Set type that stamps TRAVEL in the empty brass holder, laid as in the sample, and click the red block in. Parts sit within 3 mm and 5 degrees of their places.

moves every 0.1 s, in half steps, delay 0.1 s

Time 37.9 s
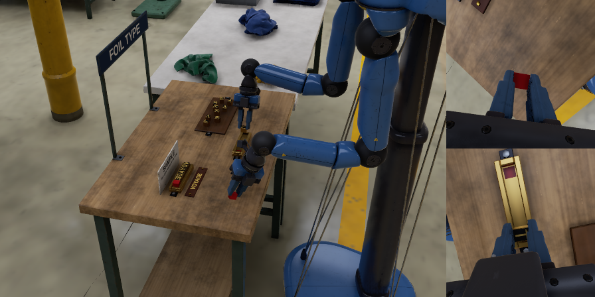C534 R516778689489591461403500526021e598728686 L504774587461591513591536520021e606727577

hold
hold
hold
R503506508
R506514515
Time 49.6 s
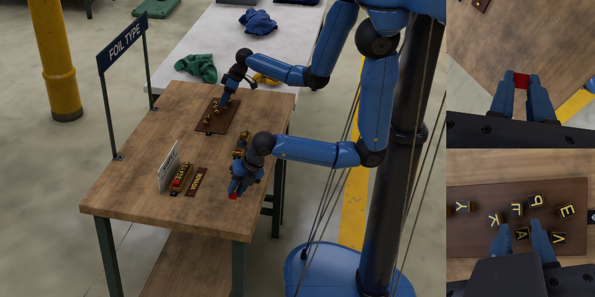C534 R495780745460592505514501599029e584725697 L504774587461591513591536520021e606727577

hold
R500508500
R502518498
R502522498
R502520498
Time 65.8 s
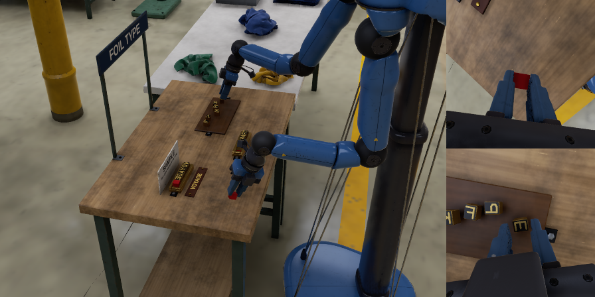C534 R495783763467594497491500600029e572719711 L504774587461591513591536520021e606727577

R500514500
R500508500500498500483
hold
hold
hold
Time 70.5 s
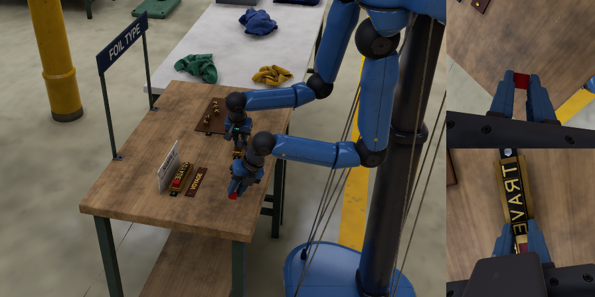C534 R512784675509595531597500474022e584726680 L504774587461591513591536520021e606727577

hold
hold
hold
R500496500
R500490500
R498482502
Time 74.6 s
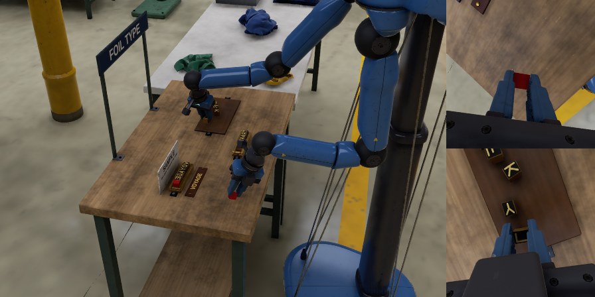C534 R479779717517592535591500458021e548711689 L504774587461591513591536520021e606727577

R518468472483448504500
R524482463481430505500
R526494457481418507500
R529500456485412508500
R527500455489410506500
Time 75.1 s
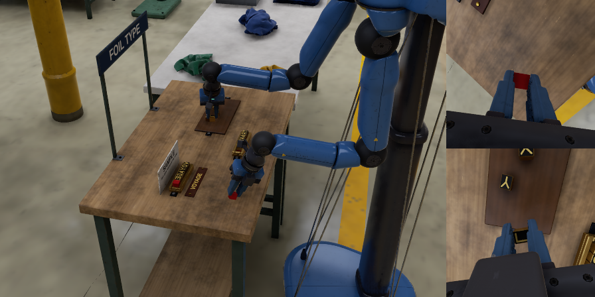C534 R486774707491597522597503524021e570722687 L504774587461591513591536520021e606727577

R527500453493410505500
R527498453495410505500
R529498456499410506500
R529500456501410508500
R529500454503412508500
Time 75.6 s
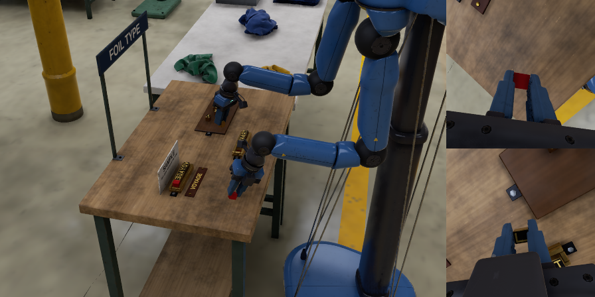C534 R494774694474597503545509589021e588727686 L504774587461591513591536520021e606727577

R527500453503412507500
R527500453503412507500
R527500455505412507500
R529500456505412509500
R529500454503412508500
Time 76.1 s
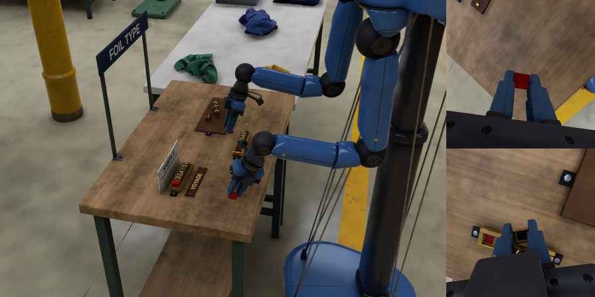C534 R502774681473595484463505593021e597727685 L504774587461591513591536520021e606727577

R529500454501412508500
R527500455499414508500
R526504459495418509500
R522508463493428509500
R516516474495448505500
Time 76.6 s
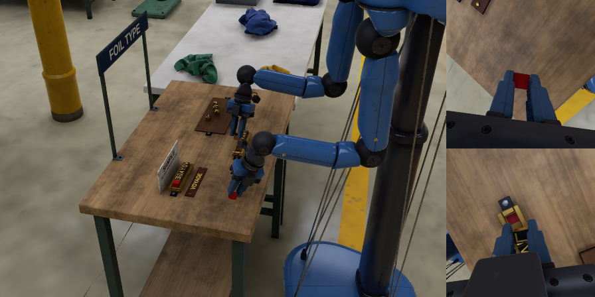C534 R509775670485592464408501539021e597727685 L504774587461591513591536520021e606727577

R510520485497470504500
R505518493498486502500
R502512498
R500506502
hold
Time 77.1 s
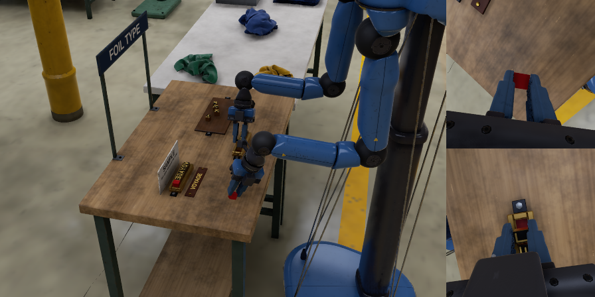C534 R510779668490591460403500526021e596727685 L504774587461591513591536520021e606727577

R500500500
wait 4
R502498500
hold
hold
hold
R502506502
R501512504
R501514504
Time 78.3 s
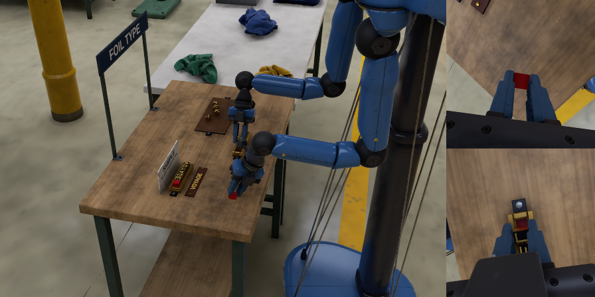C534 R511781668490591460403500526021e596727685 L504774587461591513591536520021e606727577

R500512502
R500510500
R502508502
R503506505
R503502507
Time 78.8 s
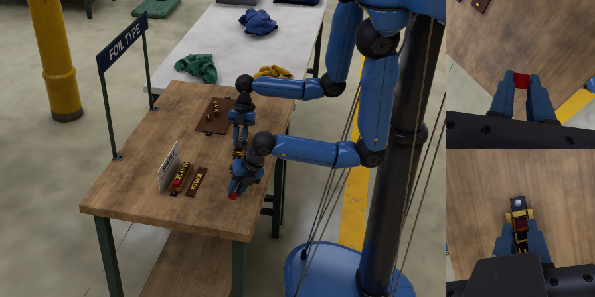C534 R511784669490591460403500526021e597727685 L504774587461591513591536520021e606727577

R503500505
R502500502
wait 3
R500500500500500500510
R500500500500500500508
hold
hold
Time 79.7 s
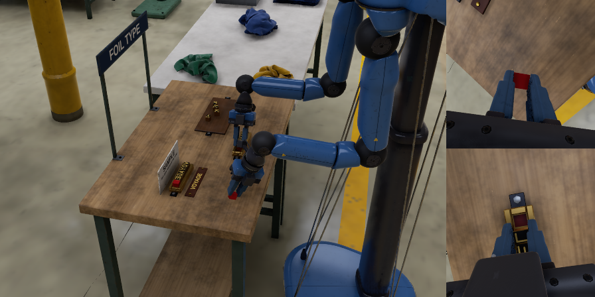C534 R511784670489591460403500526021e597727685 L504774587461591513591536520021e606727577

hold
R500498500
L500498502
R502492500 L502498512500502500500
R502486500500500500540 L504496529502506498500
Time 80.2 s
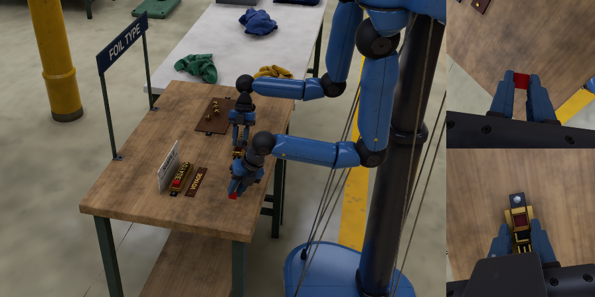C534 R511783670489591460403500526029e597727685 L504774588461591513591536519021e606727577

R503478507504502503540 L505494559507512495500
R503472519505506505540 L506492586509516493500
R510468544512512512540 L509494602509518491500
R514468569520520517540 L510494613510520489500
R520472588523524520534 L511496617510522487500
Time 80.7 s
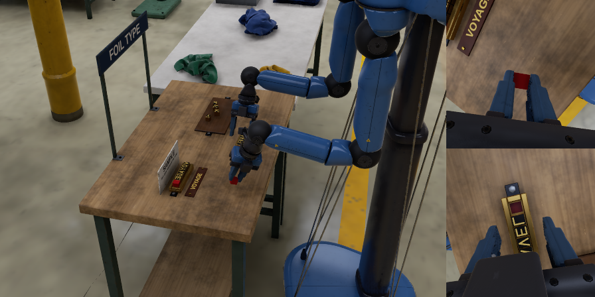C534 R513776679478593471407489534069e604728684 L505773612471592524596528508021e599728577

R522476600525526520500 L509498617510522487500
R521480604526528516500 L509500617510522485500
R521482604523528511500 L510500615509522483500
R521484606521528507500 L510502615509524481500
R521484606522528501500 L508502614509524479500
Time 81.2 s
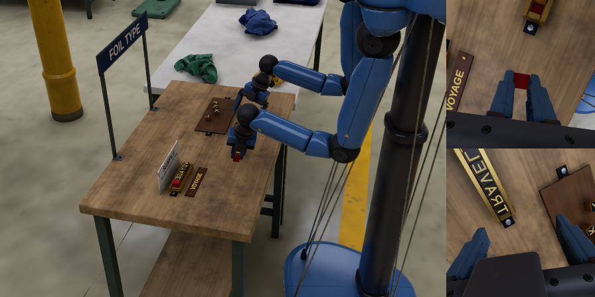C534 R519770707462592499421468552094e615726679 L508773643491593536598514489021e584726585

R518484598519526497500 L506506608507520479500
R516488587515522494500 L507510594507518481500
R513492563511516494500 L506518568506514487500
R509494536507510495500 L502522539503508490500
R504496515 L502520516
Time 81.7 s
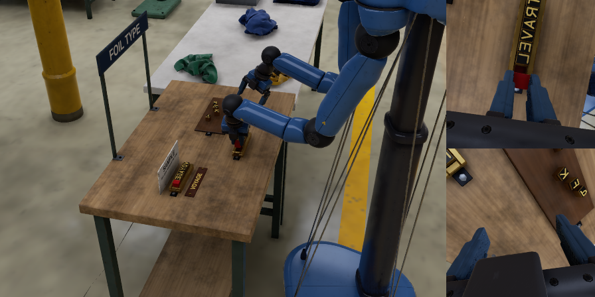C534 R522767727467593517430464561094e611727679 L510777665511591540597500474021e569721596

R501498504 L500516502
R500500500502500500500
hold
R500500498
L500500502
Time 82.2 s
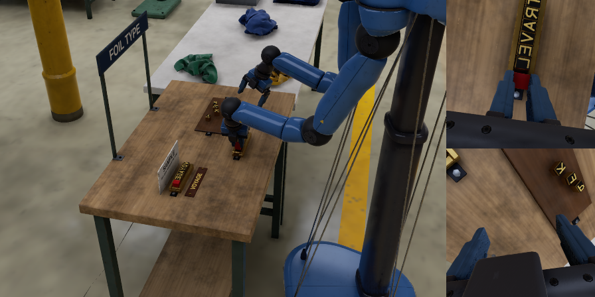C534 R522767727467593518430463561094e611727679 L510779666511591540597500474021e569721597

hold
L503506507499500494500
L505512509497500490500
L503512507
L500510502
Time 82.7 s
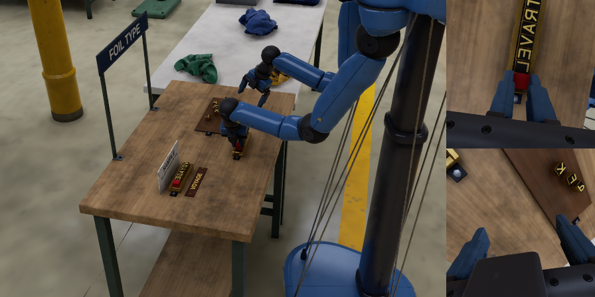C534 R522767727467593518430463561094e611727679 L510781667515591539597495474021e566719599

L498504502
L496504501
L493504503
hold
L496506501501500504500
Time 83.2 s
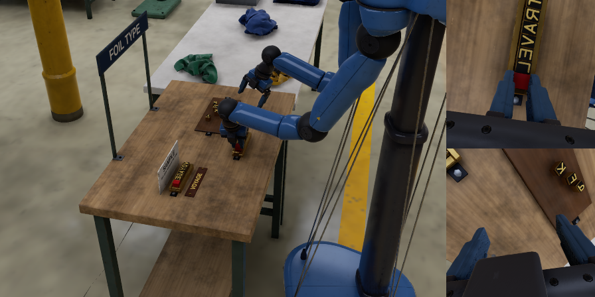C534 R522767727467593518430463561094e611727679 L510782667516591539596494474021e565719599

L498506500503500507500
L500506500503500508500
L500506498501500508500
L500502500501500504500
L500500500
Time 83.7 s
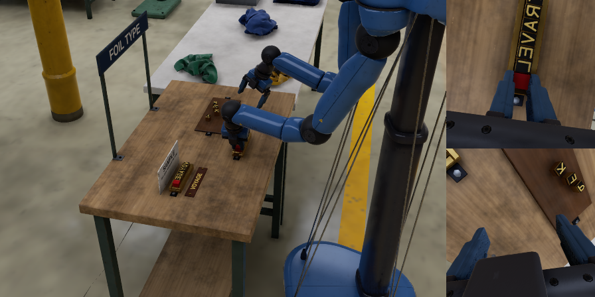C534 R522767727467593518430463561094e611727679 L510783667511591541597500474021e568720598

hold
hold
L500506500
L500510500
L500514500
L500520500
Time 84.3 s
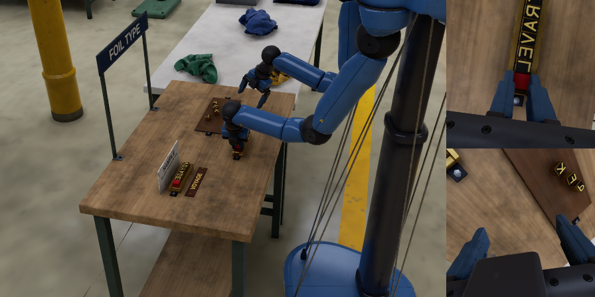C534 R523767727467593518430463561094e611727679 L510783667511590542597500474021e568720598

L500524498
L500526498
L500526500
hold
hold
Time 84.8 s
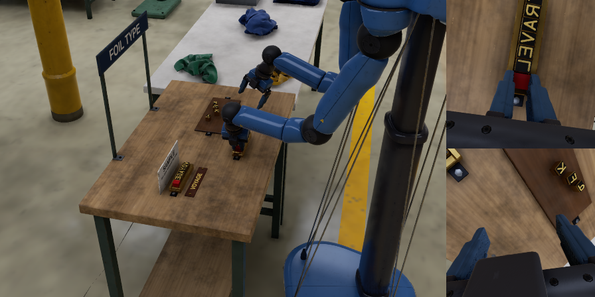C534 R523767727467592518430463561094e611727679 L510784667511590542597501474021e568720597

L500518500
L500512500
L500506500
R498500502 L500500500
L500498500
L500496500
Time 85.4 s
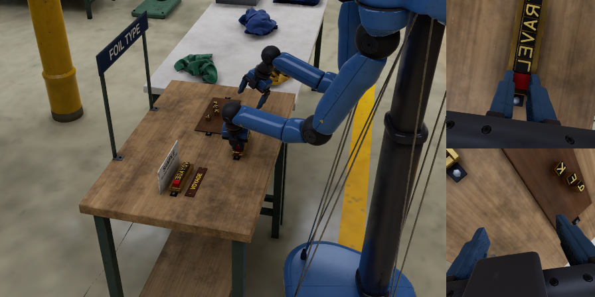C534 R522767728467593518430463561094e611727679 L510784667511590541597500474021e569721597

hold
hold
L500500500500500500500
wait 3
L500500500500500500510
L500500500500500500509
hold
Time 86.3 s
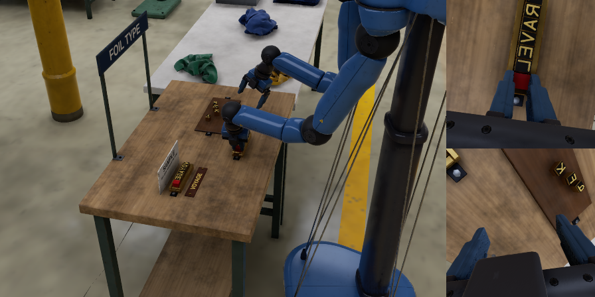C534 R522767727467593518430463561094e611727679 L510784667511590541597500474021e569720597

hold
L500496498
L500490498
L500482498500500502540
L503474496497498504540
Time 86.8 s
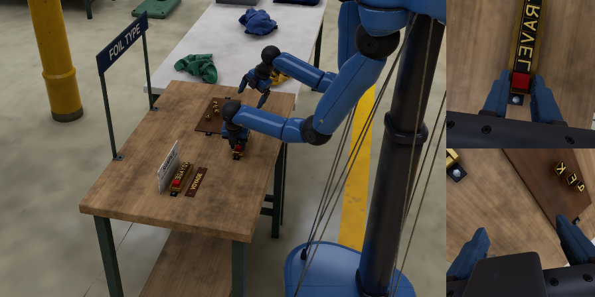C534 R522767727467593518430463561094e611727679 L510782667511590541597501474031e569721597

L507462491497498508540
L515448480497496518540
L522436471494496527540
L530432464491494531540
L530432462489494531532
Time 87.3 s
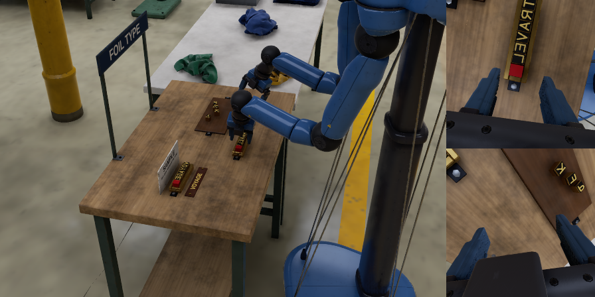C534 R522767728467593518430463561094e611727679 L513769662494593537596515477069e581725590

L526438463486494528500
L521450469487494522500
L513466480490496513500
L508482489493498507500
hold
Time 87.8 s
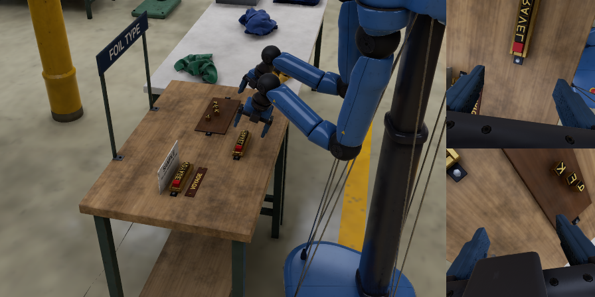C534 R522767727467593518430463561094e611727679 L519755654474593527592532479094e589727585

hold
hold
L500498500
hold
hold
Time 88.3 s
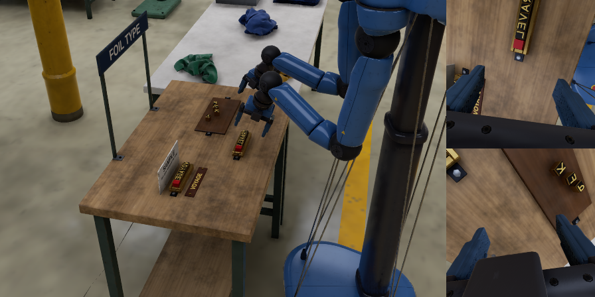C534 R522767727467593518430463561094e611727679 L520755653473593526592533479094e589727585

hold
hold
hold
hold
hold
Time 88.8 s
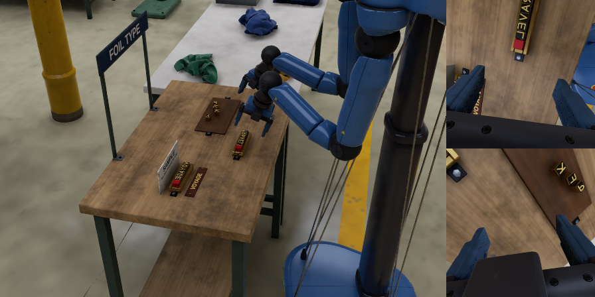C534 R522767727467593518430463561094e611727679 L520755653473593526592533479094e589727585

hold
hold
hold
hold
hold
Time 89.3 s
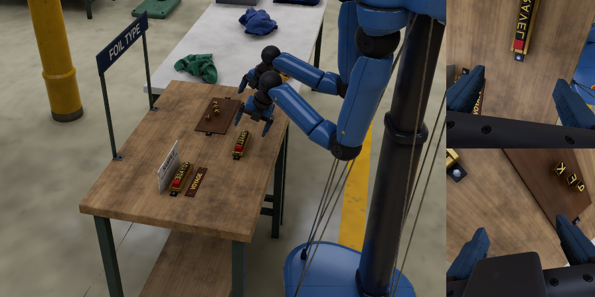C534 R522767727467593518430463561094e611727679 L520755653473593526592533479094e589727585

done
